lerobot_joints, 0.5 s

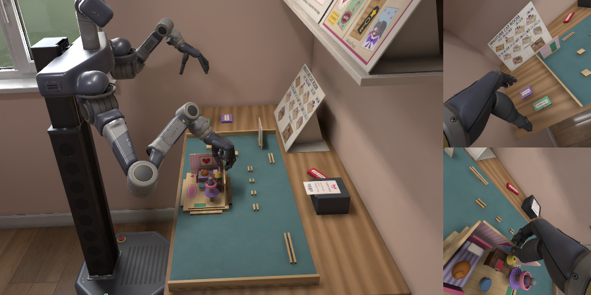R joints 49 58 -83 114 23 -94 47, 485 -199 917, 2 -23 -97, 100 -2 3, 0, tips 15 38 124, 24 53 126, 6 54 125, -10 43 56, -22 42 51. L joints 91 77 -49 119 83 -98 19, 367 368 1091, 0 0 -100, -100 0 0, 96, tips 15 12 123, 21 -106 124, 4 -106 125, -13 -107 122, -28 -104 102. Torso joints 560. Base. Camera 479 -1437 1697, 0 87 -49, 100 -2 -4
{"right_j1.pos": 49.2, "right_j2.pos": 58.3, "right_j3.pos": -83.5, "right_j4.pos": 113.7, "right_j5.pos": 23.3, "right_j6.pos": -94.1, "right_j7.pos": 47.4, "right_grip.pos": 0, "right_thumb_x.pos": 14.6, "right_thumb_y.pos": 38.5, "right_thumb_z.pos": 123.9, "right_index_x.pos": 23.5, "right_index_y.pos": 53.1, "right_index_z.pos": 125.6, "right_middle_x.pos": 5.8, "right_middle_y.pos": 53.8, "right_middle_z.pos": 124.9, "right_ring_x.pos": -10.0, "right_ring_y.pos": 43.5, "right_ring_z.pos": 55.6, "right_little_x.pos": -22.1, "right_little_y.pos": 42.2, "right_little_z.pos": 50.8, "left_j1.pos": 90.9, "left_j2.pos": 76.6, "left_j3.pos": -48.5, "left_j4.pos": 118.9, "left_j5.pos": 83.0, "left_j6.pos": -98.2, "left_j7.pos": 19.2, "left_grip.pos": 100, "left_thumb_x.pos": 15.1, "left_thumb_y.pos": 12.0, "left_thumb_z.pos": 123.1, "left_index_x.pos": 21.1, "left_index_y.pos": -105.7, "left_index_z.pos": 124.2, "left_middle_x.pos": 4.0, "left_middle_y.pos": -106.2, "left_middle_z.pos": 125.3, "left_ring_x.pos": -12.5, "left_ring_y.pos": -106.9, "left_ring_z.pos": 121.5, "left_little_x.pos": -28.1, "left_little_y.pos": -104.4, "left_little_z.pos": 102.2, "t1.pos": 560.1, "forward.pos": 0.0, "left.pos": 0.0, "turn_left.pos": 0.0}

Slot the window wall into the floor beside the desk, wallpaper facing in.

{"right_j1.pos": 51.8, "right_j2.pos": 57.1, "right_j3.pos": -84.7, "right_j4.pos": 114.6, "right_j5.pos": 22.3, "right_j6.pos": -92.1, "right_j7.pos": 47.1, "right_grip.pos": 0, "right_thumb_x.pos": 15.7, "right_thumb_y.pos": 50.5, "right_thumb_z.pos": 119.9, "right_index_x.pos": 21.5, "right_index_y.pos": 45.1, "right_index_z.pos": 122.6, "right_middle_x.pos": 5.8, "right_middle_y.pos": 48.7, "right_middle_z.pos": 122.9, "right_ring_x.pos": -10.1, "right_ring_y.pos": 43.7, "right_ring_z.pos": 55.5, "right_little_x.pos": -21.7, "right_little_y.pos": 42.2, "right_little_z.pos": 50.7, "left_j1.pos": 90.9, "left_j2.pos": 76.6, "left_j3.pos": -48.6, "left_j4.pos": 118.9, "left_j5.pos": 83.0, "left_j6.pos": -98.2, "left_j7.pos": 19.3, "left_grip.pos": 100, "left_thumb_x.pos": 15.1, "left_thumb_y.pos": 12.0, "left_thumb_z.pos": 123.1, "left_index_x.pos": 21.1, "left_index_y.pos": -105.7, "left_index_z.pos": 124.2, "left_middle_x.pos": 4.0, "left_middle_y.pos": -106.2, "left_middle_z.pos": 125.3, "left_ring_x.pos": -12.5, "left_ring_y.pos": -106.9, "left_ring_z.pos": 121.5, "left_little_x.pos": -28.1, "left_little_y.pos": -104.4, "left_little_z.pos": 102.2, "t1.pos": 560.1, "forward.pos": -0.1, "left.pos": 0.1, "turn_left.pos": 0.0}
